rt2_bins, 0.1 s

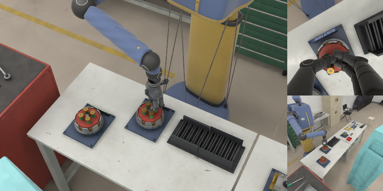R 606 115 124, 0 0 -100, 33 94 0, 0, tips 0 -8 172, 15 3 172, -15 7 174. Base. Camera 1534 888 1749, -46 -42 -79, -65 76 -3

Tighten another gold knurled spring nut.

0 128 128 128 128 128 128 255 128 128 128 128 128 128 128 128 128 128 128 128
